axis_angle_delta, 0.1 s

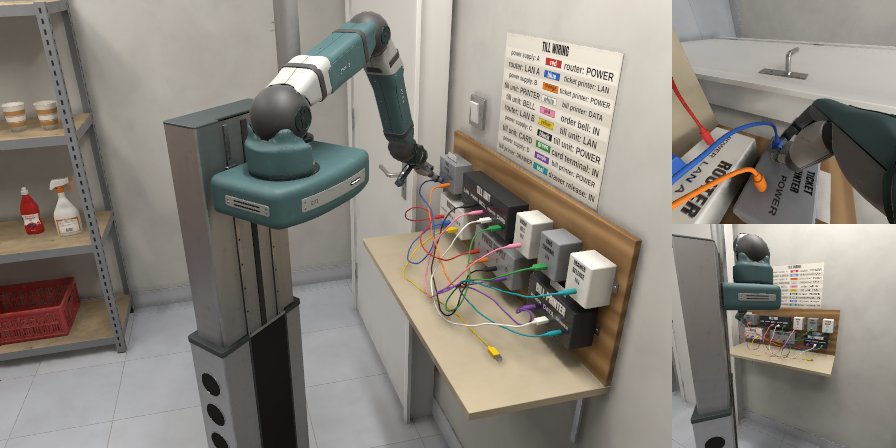R 54 690 1083, 52 58 -63, -75 67 0, 2, tips 16 35 124, 16 59 125, 7 45 63. Base. Camera 760 -767 1664, -55 73 -41, 81 59 -3

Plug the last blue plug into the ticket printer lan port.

position: 0.0 0.0 0.0; rotation: -0.55 -0.33 -0.77 0.1; gripper: 0.0; thumb: 0.1 0.8 -0.3; index: 0.1 -0.9 -0.3; middle: 0.0 0.0 0.0
base: 0.0 0.0 0.0
